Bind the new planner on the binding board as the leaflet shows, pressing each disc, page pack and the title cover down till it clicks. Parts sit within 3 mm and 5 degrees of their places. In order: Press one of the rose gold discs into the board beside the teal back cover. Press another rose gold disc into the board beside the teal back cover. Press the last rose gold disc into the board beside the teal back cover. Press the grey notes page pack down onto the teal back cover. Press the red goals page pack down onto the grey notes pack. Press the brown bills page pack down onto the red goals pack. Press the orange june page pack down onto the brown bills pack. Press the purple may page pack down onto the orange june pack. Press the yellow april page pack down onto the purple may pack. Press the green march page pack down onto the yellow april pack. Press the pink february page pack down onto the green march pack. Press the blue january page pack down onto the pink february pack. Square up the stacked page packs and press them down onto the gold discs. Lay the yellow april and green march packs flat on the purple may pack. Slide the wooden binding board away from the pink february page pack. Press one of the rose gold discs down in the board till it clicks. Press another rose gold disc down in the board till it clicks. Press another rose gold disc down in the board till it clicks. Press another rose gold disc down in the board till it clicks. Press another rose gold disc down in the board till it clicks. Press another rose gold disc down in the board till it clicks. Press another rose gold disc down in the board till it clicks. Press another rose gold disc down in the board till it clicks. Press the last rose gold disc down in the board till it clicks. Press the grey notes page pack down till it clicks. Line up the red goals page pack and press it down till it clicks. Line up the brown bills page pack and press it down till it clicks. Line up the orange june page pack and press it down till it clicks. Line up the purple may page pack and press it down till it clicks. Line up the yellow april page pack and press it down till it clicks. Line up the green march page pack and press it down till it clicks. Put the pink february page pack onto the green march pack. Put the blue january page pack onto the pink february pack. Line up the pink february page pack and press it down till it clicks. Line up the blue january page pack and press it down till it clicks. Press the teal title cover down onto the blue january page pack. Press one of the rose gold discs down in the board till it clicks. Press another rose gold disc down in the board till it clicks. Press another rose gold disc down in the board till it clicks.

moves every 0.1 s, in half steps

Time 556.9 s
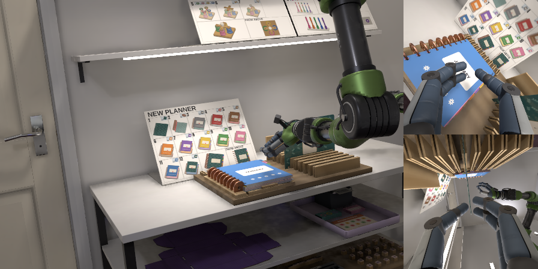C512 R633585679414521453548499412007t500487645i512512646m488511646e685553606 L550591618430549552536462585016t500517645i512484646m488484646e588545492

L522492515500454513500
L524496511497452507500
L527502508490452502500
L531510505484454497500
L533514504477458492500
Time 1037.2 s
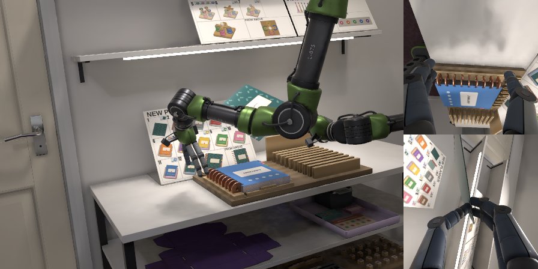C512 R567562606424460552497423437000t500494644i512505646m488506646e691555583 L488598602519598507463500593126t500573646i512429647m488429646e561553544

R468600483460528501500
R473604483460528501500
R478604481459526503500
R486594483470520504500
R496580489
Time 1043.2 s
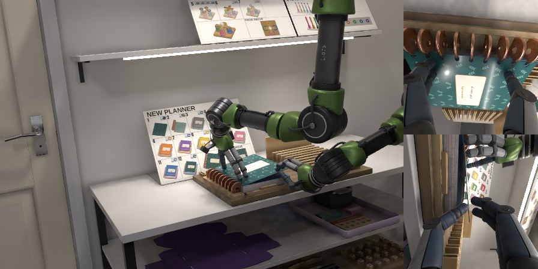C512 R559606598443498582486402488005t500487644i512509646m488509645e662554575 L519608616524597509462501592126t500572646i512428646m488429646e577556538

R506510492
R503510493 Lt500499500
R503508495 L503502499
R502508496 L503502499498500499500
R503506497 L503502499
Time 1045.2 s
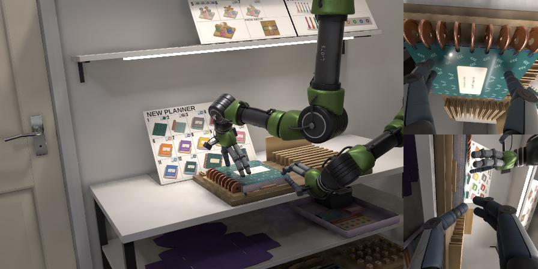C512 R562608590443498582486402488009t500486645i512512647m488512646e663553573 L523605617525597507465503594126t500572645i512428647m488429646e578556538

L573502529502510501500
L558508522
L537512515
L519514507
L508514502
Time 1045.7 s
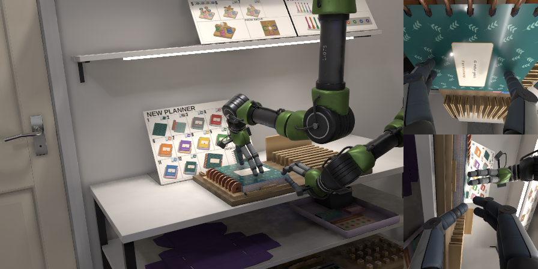C512 R562608590443498582486402488009t500486645i512512647m488512646e663553573 L534607622525597506469502595126t500572645i512428647m488429646e581556536

L504512500
L504510500
L505512498t500501500
L505514498i500502500
L505516498i500503500
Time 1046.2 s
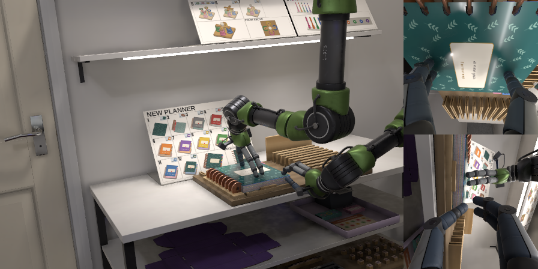C512 R562608590443498582486402488009t500486645i512512647m488512646e663553573 L534608623525597506469502595126t500572646i512427646m488429646e581556536

hold
L503516497
Li500504502
L503516497
Li500505502
Lt500502499i500505502
hold
Li500506503
L503516497
L503518497t500501500
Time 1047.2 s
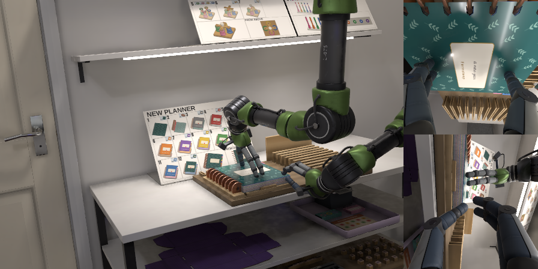C512 R562608590443498582486402488009t500486645i512512647m488512646e663553573 L535608623524597506469502595126t500573645i512427646m488429646e581556536

L503520497i500506503
hold
Li500507503
Li500508503
hold
Li500509502
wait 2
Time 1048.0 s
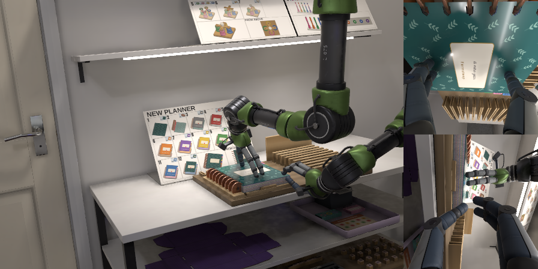C512 R562608590443498582486402488009t500486645i512512647m488512646e663553573 L535608622524597506469502595126t500573645i512427646m488429646e581556536

L503512497i500509503
R499500502 L503508497i500510503
R498498510 L502504496
R499496517 L501498498i500510503
R499496526 L501492498
R499496530 L500484500t500499500i500509503
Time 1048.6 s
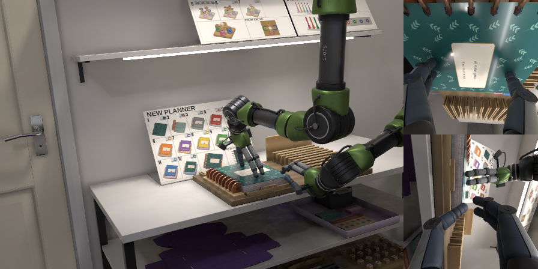C512 R562607592443499582486402488009t500486645i512512647m488512646e664554574 L535608622525597506469503595126t500574645i512431647m488429646e581556536

R499498530 L503478499
R497498525 L503474499i500498500
R497498516 L503480497i500493498
R498498510 Li500493498
R498500508 Li500495498
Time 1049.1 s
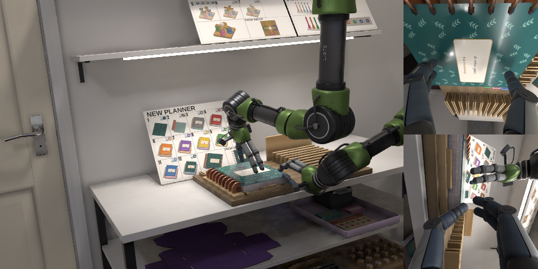C512 R561607597443499582486402488009t500486645i512512647m488512646e664554575 L535604622525597506469502595126t500573645i512431648m488429646e581556535

R499500506
R500500504
L502498501
Rt500499501
hold
hold
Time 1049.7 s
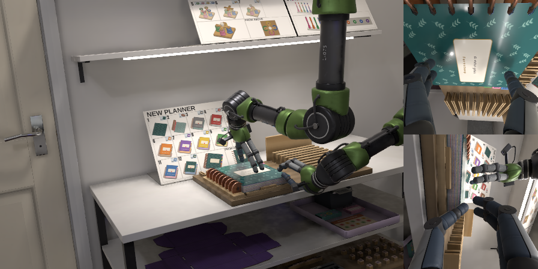C512 R561607598443499582486402489008t500487645i512512647m488512646e664554575 L535604622525597506469502595126t500573645i512429646m488429646e581556536

Rt500498501
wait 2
R504500495t500497501
R506500492
R507500490
R506502492
R503500497t500500499
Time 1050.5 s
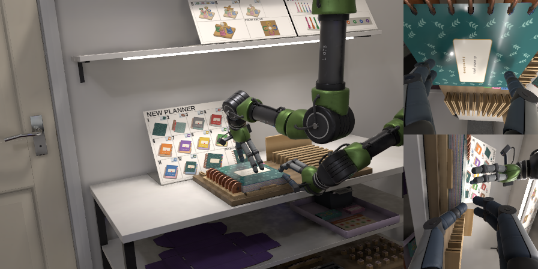C512 R561608597443499582486402489010t500485646i512512647m488512646e665554575 L535604622525597506469502595126t500573645i512429646m488429646e581556536

R501500503t500501500
R500498504t500501500
R499498506t500501500
R500498504
R500500504
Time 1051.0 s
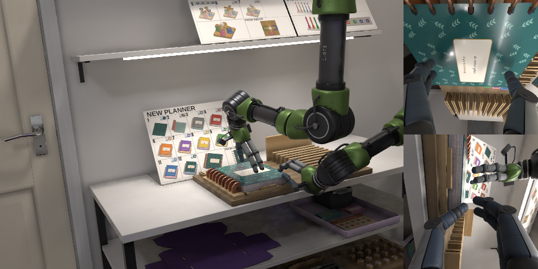C512 R561607598443499582486402489008t500487645i512512647m488512646e664554575 L535604622525597506469502595126t500573645i512429646m488429646e581556536

hold
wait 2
R503500497t500498501
R505500494
R505502494t500497501
R505504494
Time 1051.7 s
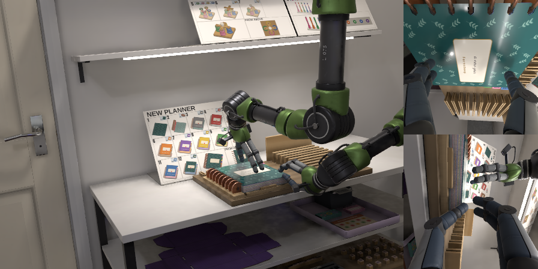C512 R561608598443499582486402489009t500486646i512512647m488512646e664554575 L535604622525597506469502595126t500573645i512429646m488429646e581556536

R501504498t500499500
R499502502
R500500504
R499498506
R499498506
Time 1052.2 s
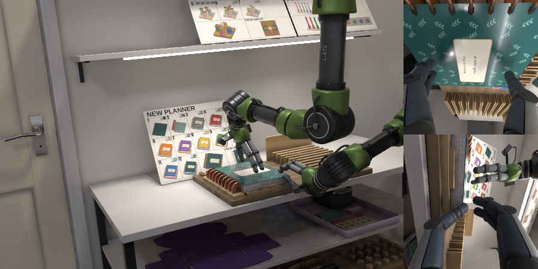C512 R561608598443498582486402488008t500487645i512512647m488512646e664554575 L535604622525597506469502595126t500573645i512429646m488429646e581556536

R499500506
hold
R500500504t500497501
Rt500496502
hold
Rt500495502
hold
Rt500495502
Rt500494502 L498496499
R503500497 L487484494
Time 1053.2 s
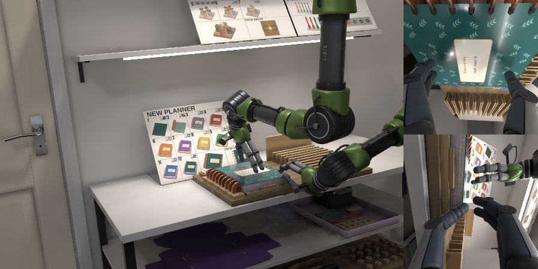C512 R561608598443499582486402489007t500488645i512512647m488512646e664554575 L534604622525597506469502595126t500573645i512429646m488429646e581556536

R507498490 L471470487
R514496475t500494503 L445456475
R520490461t500495502 L422450464
R537478449t500499500 L403456453
R555466442t500503499 L394470449499498502500
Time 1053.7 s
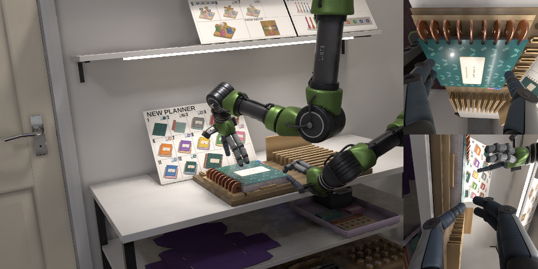C512 R565606591443499582486402489013t500482647i512512647m488512646e666554574 L520595616525597507469502595126t500573645i512429646m488429646e576555539

R575454451t500504498 L390488447498496504500
R583446463 L389502449499494506500
R576450478 L389510449498494508500
R559460486 L390512452500494509500
R535476492 L407510459501494507500
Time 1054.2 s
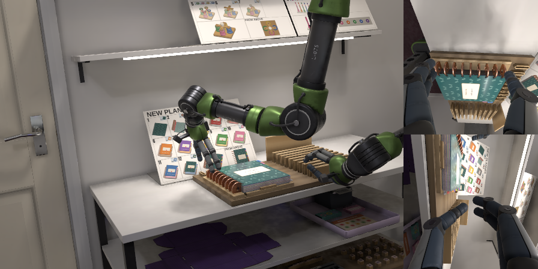C512 R580597584442499582486402489009t500486645i512512647m488512646e679556579 L496596605521597507465501594126t500573645i512429646m488429646e566554543

R516488494 L427510467499494506500
L459506479
hold
hold
hold
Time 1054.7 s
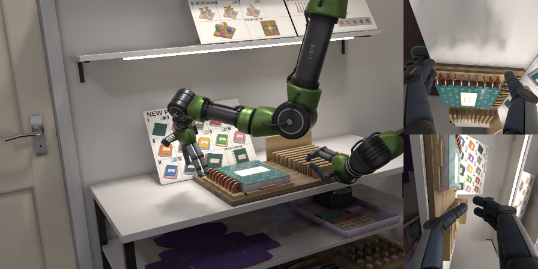C512 R581596584443499582486402488009t500486645i512512647m488512646e681556580 L488598602519598507463500593126t500573645i512429646m488429646e561553544

hold
L503498499
L501498503501500498500t500491500i500509500m500509500
L501500512503500495500t500487500i500513500m500512500
L504500520504500491500t500488500i500512500m500512500
L504500524504500491500t500488500i500512500m500512500
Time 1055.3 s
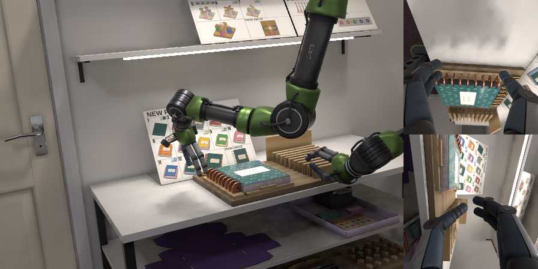C512 R581596584443499582486402488009t500486645i512512647m488512646e681556580 L488598604522597508463500593104t500561645i512441647m488440647e559552544

L504500524504500491500t500488500i500512500m500512500
L504502524502500490500t500488500i500512500m500512500
L504502524503500488500t500488500i500512500m500512500
L504500526503500488500t500488500i500512500m500512500
L504502524505500489500t500488500i500512500m500512500
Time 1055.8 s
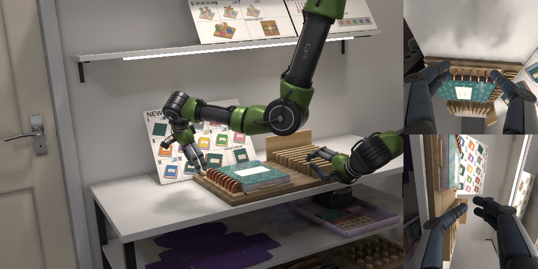C512 R581596584443498582486402488009t500486645i512512647m488512646e681556580 L489599609529595510463501593069t500543646i512458647m488458647e555550547

L504500526504500491500t500488500i500512500m500512500
L506502525504500491500t500488500i500512500m500512500
L506502525502500490500t500488500i500512500m500512500
L504502524503500488500t500488500i500512500m500512500
L504500526503500488500t500488500i500512500m500512500
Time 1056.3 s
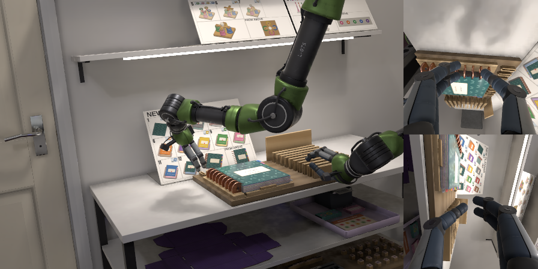C512 R581596584443498582486402488009t500486645i512512647m488512646e681556580 L489599615537592513463502593033t500525646i512476647m488475647e551549550

L504500524505498489500t500488500i500512500m500512500
L504500524504498491500t500492497i500506498m500506498
L504502524504500491500t500497500i500503500m500503500
L504502526502500490500t500494498i500505498m500505498
L502502525503500488500t500484494i500513496m500513496
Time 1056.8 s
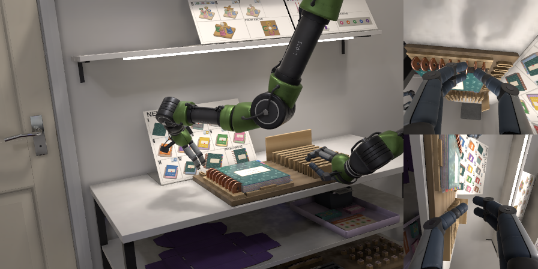C512 R581596584443498582486402488009t500486645i512512647m488512646e681556580 L490600620544589515463502593011t500514645i512486646m488486646e547546553

L504502524503500488500t500499500i500502500m500502500
L504502524505500489500t500492497i500507498m500507498
L504502524504500491500t500508504i500495503m500495503
L504502524504500491500m500496502
L504500524502500490500t500508503
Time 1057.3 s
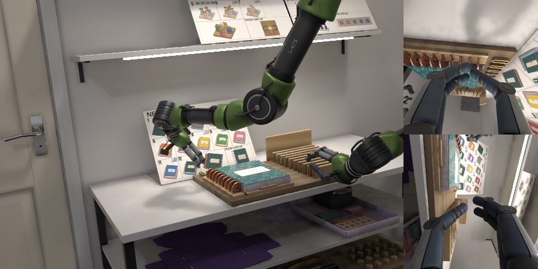C512 R581596584443498582486402488009t500486645i512512647m488512646e681556580 L490601626551584517463503593003t500510644i512490646m488490646e543543556

L504502524503500488500
L504500526503498488500
L504502520i500499500
L505502513
L508506506501500498500
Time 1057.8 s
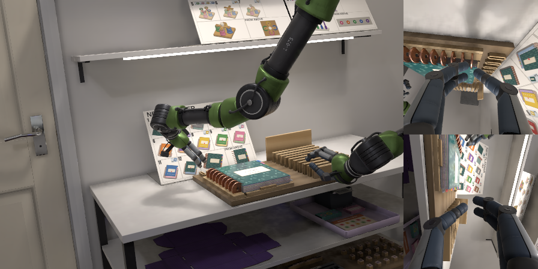C512 R581596584443499582486402488009t500486645i512512647m488512646e681556580 L491602631557580519463504593009t500514645i512488647m488488646e539540560

L507506503
L508504502
L506504501
L508506502
L508506502
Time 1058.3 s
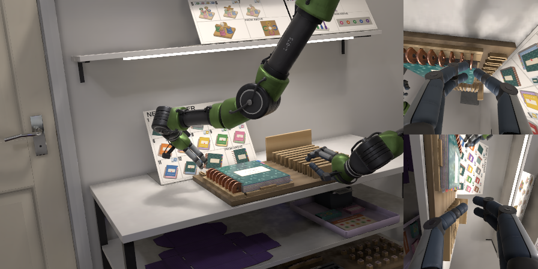C512 R581596584443498582486402488009t500486645i512512647m488512646e681556580 L492603631557580519463504593009t500514645i512488647m488488646e539540560

L508506502
L508504502
L506504501
L506504501
L506506501
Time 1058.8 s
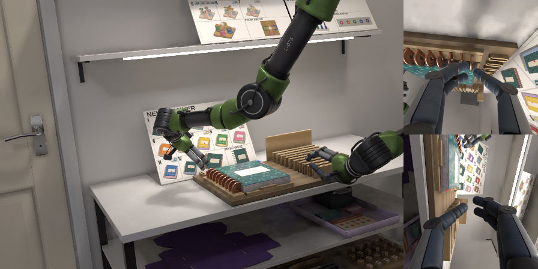C512 R581596584443498582486402488009t500486645i512512647m488512646e681556580 L493605632557580519463504593009t500514645i512488647m488488646e539541560

L508506502
L508506502
L508504502
L506502501
hold
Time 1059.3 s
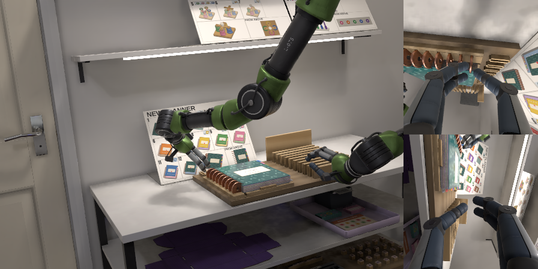C512 R581596584443498582486402488009t500486645i512512647m488512646e681556580 L494606632557580519463504593009t500514645i512488647m488488646e540541560

hold
hold
L510500502495500511500
L517500506490500522500
L523502508488500532500
R504498500 L521502507488500532500
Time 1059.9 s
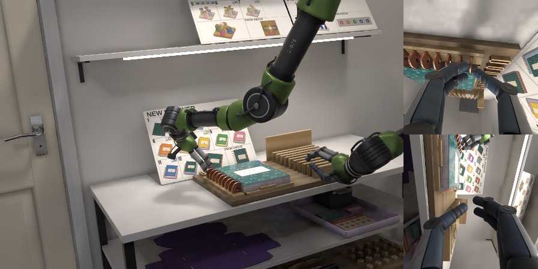C512 R581596584443499582486402488009t500486645i512512647m488512646e681556580 L496607633549586516463505593009t500514645i512488647m488488646e545544559

L517506506491500524500
L512508503493500515500
L508510502
L506508501
L506506501
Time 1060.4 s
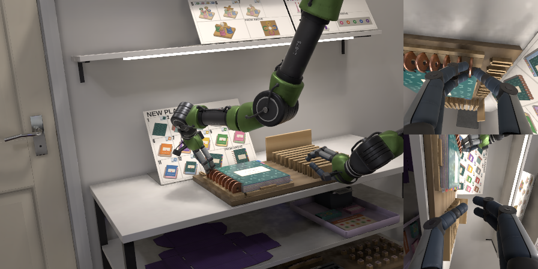C512 R581596584443499582486402488009t500486645i512512647m488512646e681556580 L498609634539591511462505592009t500514645i512488647m488488646e550546558

hold
L504500500
hold
hold
Lt500496500i500505500m500504500
L503500499
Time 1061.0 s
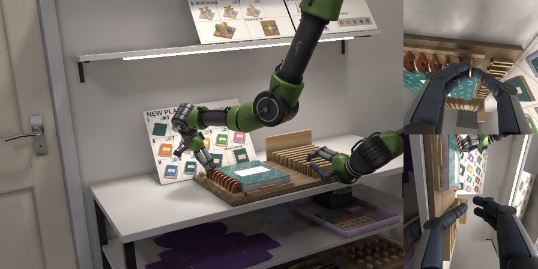C512 R581596584443498582486402488009t500486645i512512647m488512646e681556580 L498610634539591511462505592006t500512645i512490647m488490647e550546558

Lt500495500i500506500m500505500
L503500499t500501500i500503500m500505500
Lt500497499i500503499m500502499
Lt500492496i500506497m500505497
Lt500487494i500509495m500508496
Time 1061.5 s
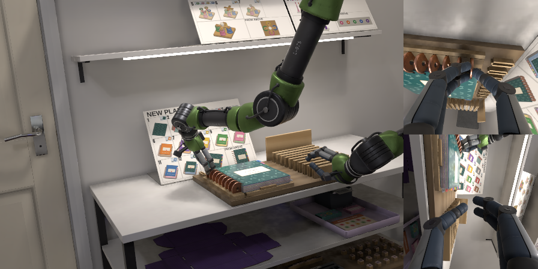C512 R581596584443498582486402488009t500486645i512512647m488512646e681556580 L498610634539591512462505592001t500510645i512492647m488492646e550546558

Lt500487494i500509495
hold
L503498499i500510496m500509496
hold
hold
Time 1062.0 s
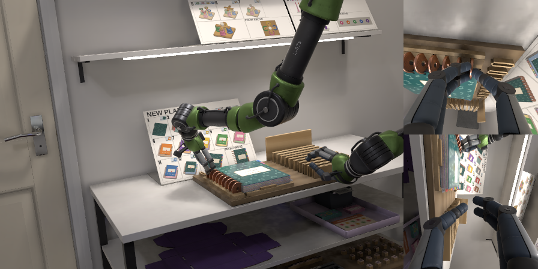C512 R581596584443498582486402488009t500486645i512512647m488512646e681556580 L498610634539591511462505592000t500509645i512492646m488492646e550546558

L503496499
L503494499
L503492499
L503492499
L503492499
hold
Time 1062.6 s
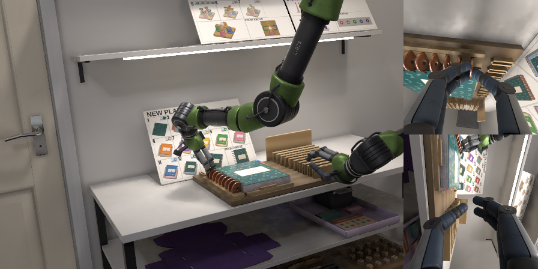C512 R581596584443498582486402488009t500486645i512512647m488512646e681556580 L498609634539591512462505592000t500509645i512492646m488492646e551546558

L503494499
hold
hold
hold
L502500501t500486494i500512495m500511495
L502502501t500477487i500519490m500519490
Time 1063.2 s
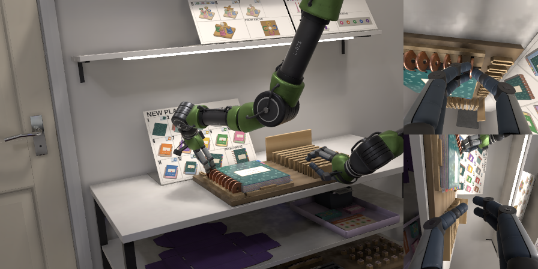C512 R581596584443498582486402488009t500486645i512512647m488512646e681556580 L498609634539591511462505592000t500509645i512492646m488492646e551546558

L502504501t500473483i500523487m500522488
hold
L503504499m500522488
L503504499m500523488
L503506499
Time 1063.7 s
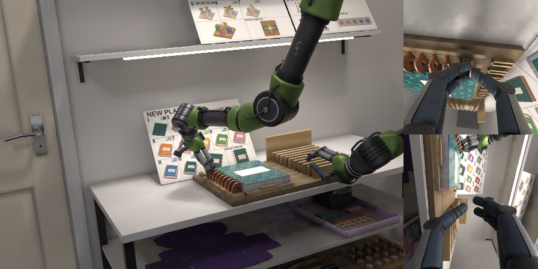C512 R581596584443498582486402488009t500486645i512512647m488512646e681556580 L498610634539591511462505593000t500508644i512492646m488492646e551546558

L504506502
L504506502
L504510500
L504512500
hold
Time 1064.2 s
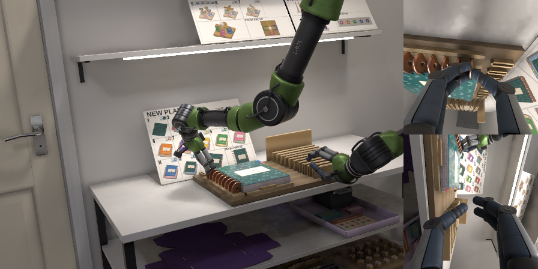C512 R581596584443498582486402488009t500486645i512512647m488512646e681556580 L498610634539591512462504592000t500508644i512492646m488492646e550546559

L504512500497500501500
hold
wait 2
L504508500
L503504499
L503500499
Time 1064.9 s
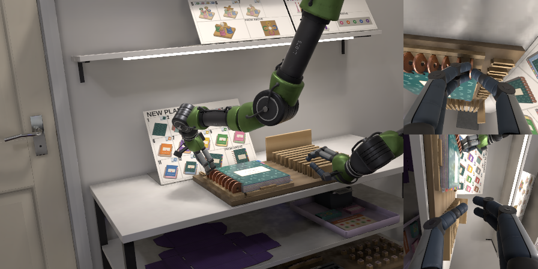C512 R581596584443498582486402488009t500486645i512512647m488512646e681556580 L498610634539591511462505592000t500508644i512492646m488492646e550546559

L503498499
L503496499
L501494498
L503494499t500475485i500524487m500523487
L503492499
hold
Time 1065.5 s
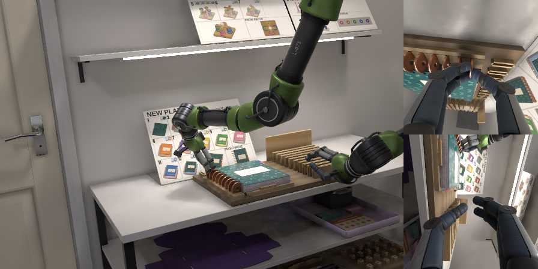C512 R581596584443499582486402489009t500486645i512512647m488512646e681556580 L498610634539591510462506592000t500508644i512493646m488492646e551546559

hold
hold
hold
L503498499
L501500498
hold
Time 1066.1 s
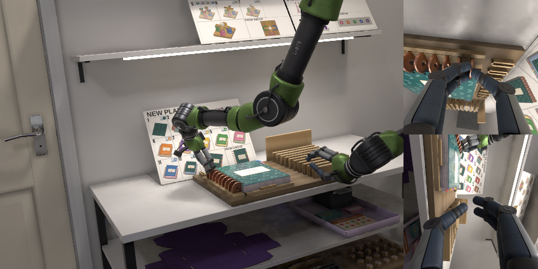C512 R581596584443499582486402488009t500486645i512512647m488512646e681556580 L498610634539591510462506592000t500508644i512493646m488492646e551546558

L503500499
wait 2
Lt500480490i500518491m500518491
Lt500493497i500506497m500506497
Lt500501500i500499500m500499500
Li500501500m500501500
Lt500499500i500501500m500501500
L501496498
L501492498t500498499
L499488497i500502499m500502499
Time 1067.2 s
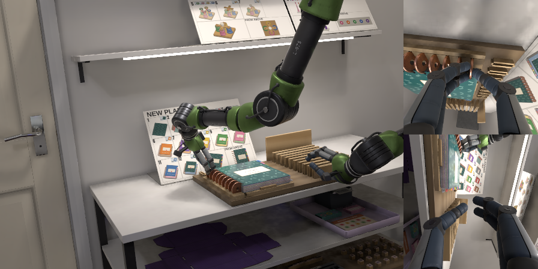C512 R581596584443498582486402488009t500486645i512512647m488512646e681556580 L498610634539591511462505592003t500511645i512491647m488491646e550546558

L495482497t500497499
L493476497t500497499m500503499
L493474492502500501500t500497498
L499478484504498502500t500499500i500499500m500499500
L507482470t500502501i500498500
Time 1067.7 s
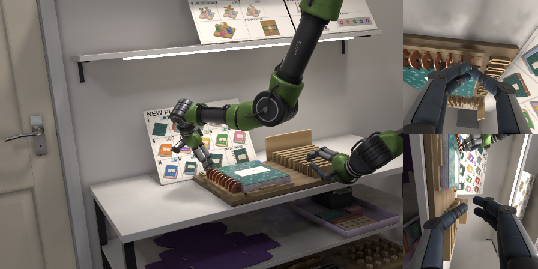C512 R581596584443498582486402488009t500486645i512512647m488512646e681556580 L497606633539592512462504592000t500507643i512492646m488493646e550546558

L520488452504498502500t500503502i500498501m500497501
L530492435
L537496420t500502501
L538498416
L537502425
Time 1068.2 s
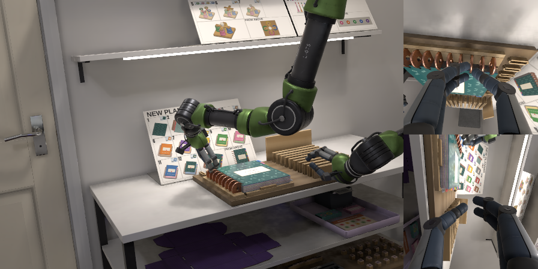C512 R581596584443498582486402488009t500486645i512512647m488512646e681556580 L502604619538592514461502592003t500511645i512490647m488490646e560552548

L533504438
L526508457
L519508473
L510508487
hold
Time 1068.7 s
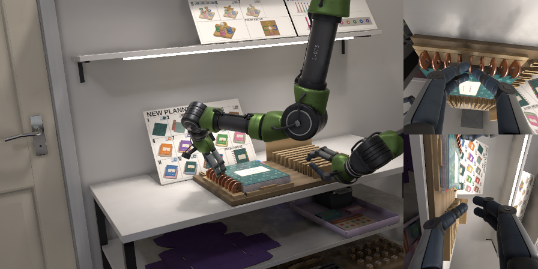C512 R581596584443499582486402488009t500486645i512512647m488512646e681556580 L507606610538592513461503592004t500511645i512490647m488490646e567554542

L503500499
hold
hold
L505500498501500498500
L507506499503500499500
L509510500
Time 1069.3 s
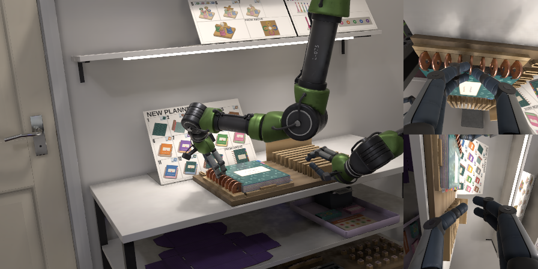C512 R581596584443499582486402488009t500486645i512512647m488512646e681556580 L507607610539591514461503592004t500511645i512490647m488490646e567554542

L508512502
L508510502
L506508501
L506506501
hold
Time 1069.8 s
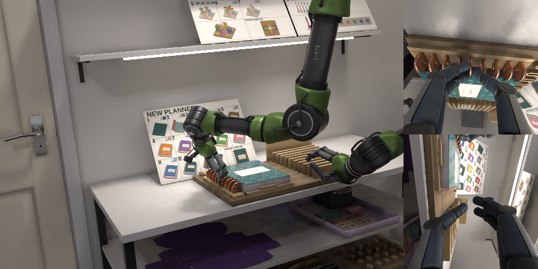C512 R581596584443499582486402488009t500486645i512512647m488512646e681556580 L508609611539591514461502592004t500511645i512490647m488490646e568554542

hold
hold
hold
Lt500496500i500505500m500504500
L503500499t500495500m500505500
Lt500499500i500501500m500501500
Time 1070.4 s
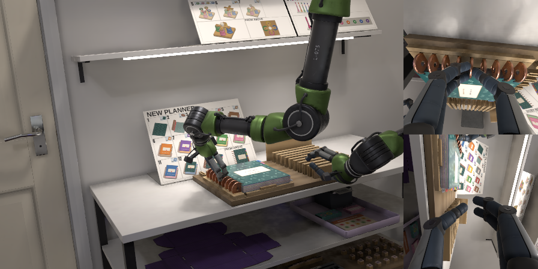C512 R581596584443499582486402488009t500486645i512512647m488512646e681556580 L508609611539591514461502592002t500510646i512492648m488491647e568554542

Lt500495497i500504497m500503498
Lt500490495i500508496m500507497
Lt500487493i500510495m500509495
Lm500509496
Lt500488495i500511496m500510496
